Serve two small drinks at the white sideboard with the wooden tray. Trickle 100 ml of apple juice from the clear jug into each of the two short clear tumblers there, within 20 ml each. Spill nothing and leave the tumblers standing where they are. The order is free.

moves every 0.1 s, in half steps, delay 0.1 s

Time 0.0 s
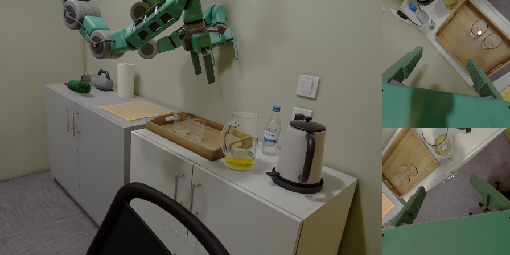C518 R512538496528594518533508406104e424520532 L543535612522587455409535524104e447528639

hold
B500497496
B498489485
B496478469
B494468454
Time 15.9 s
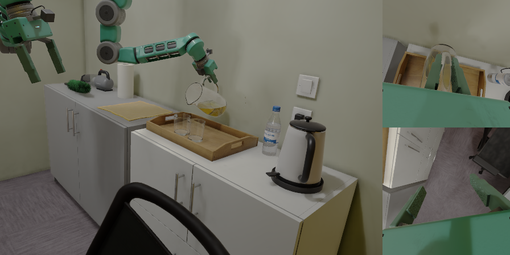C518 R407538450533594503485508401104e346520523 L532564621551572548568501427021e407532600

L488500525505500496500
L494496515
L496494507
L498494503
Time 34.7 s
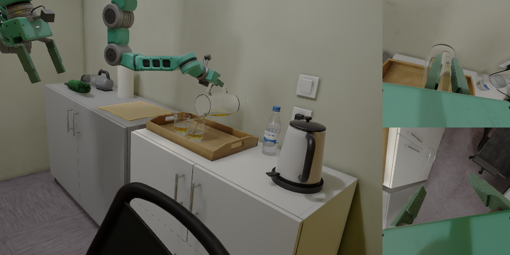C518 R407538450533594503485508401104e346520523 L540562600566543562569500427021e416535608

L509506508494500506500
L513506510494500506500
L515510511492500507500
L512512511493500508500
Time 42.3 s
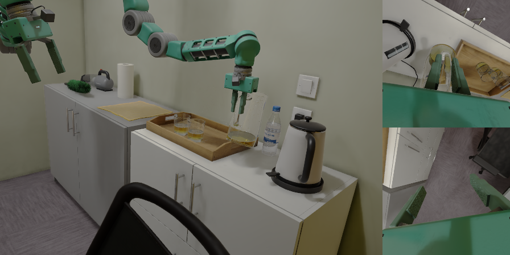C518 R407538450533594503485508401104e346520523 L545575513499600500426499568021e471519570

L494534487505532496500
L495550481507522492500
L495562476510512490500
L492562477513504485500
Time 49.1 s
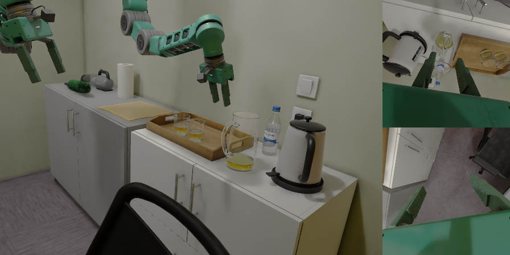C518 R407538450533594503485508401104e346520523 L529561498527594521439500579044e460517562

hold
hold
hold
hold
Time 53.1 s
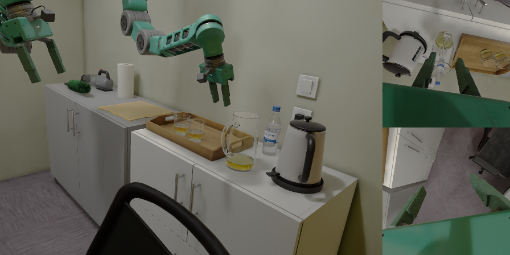C518 R407538450533594503485508401104e346520523 L529561498527594521439500579044e460517562

hold
hold
hold
hold
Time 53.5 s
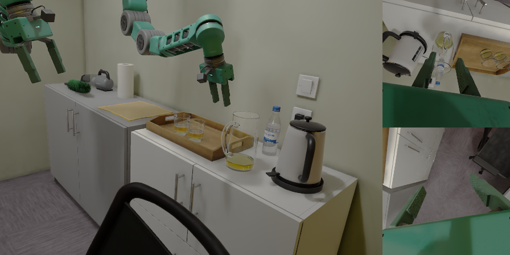C518 R407538450533594503485508401104e346520523 L529561498527594521439500579044e460517562

hold
hold
hold
hold
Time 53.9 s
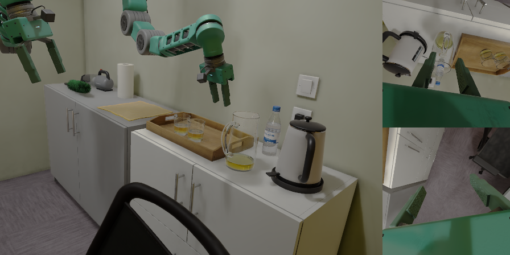C518 R407538450533594503485508401104e346520523 L529561498527594521439500579044e460517562

hold
hold
hold
hold
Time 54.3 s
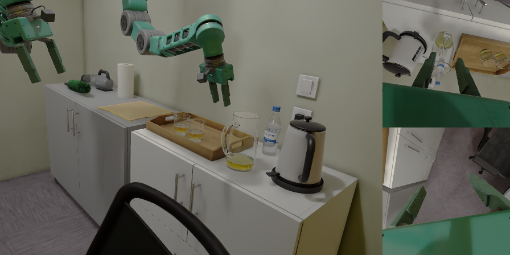C518 R407538450533594503485508401104e346520523 L529561498527594521439500579044e460517562

hold
hold
hold
hold
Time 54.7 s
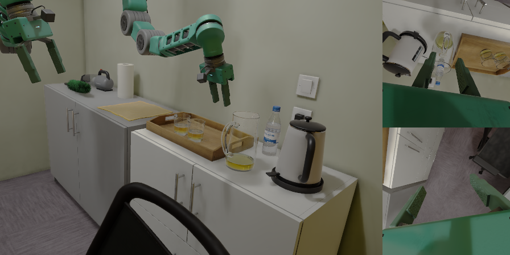C518 R407538450533594503485508401104e346520523 L529561498527594521439500579044e460517562

hold
hold
hold
hold
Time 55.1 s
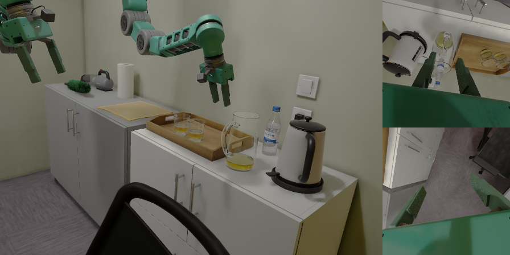C518 R407538450533594503485508401104e346520523 L529561498527594521439500579044e460517562

hold
hold
hold
hold
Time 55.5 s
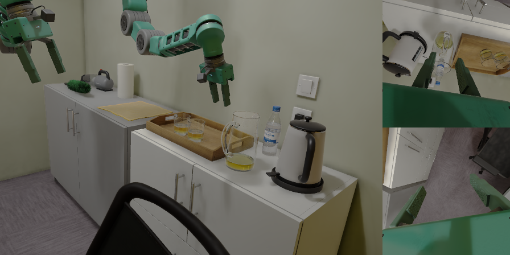C518 R407538450533594503485508401104e346520523 L529561498527594521439500579044e460517562

hold
hold
hold
hold
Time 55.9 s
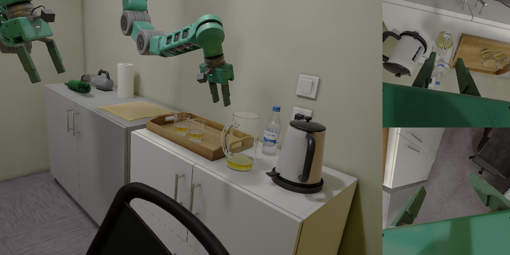C518 R407538450533594503485508401104e346520523 L529561498527594521439500579044e460517562

done
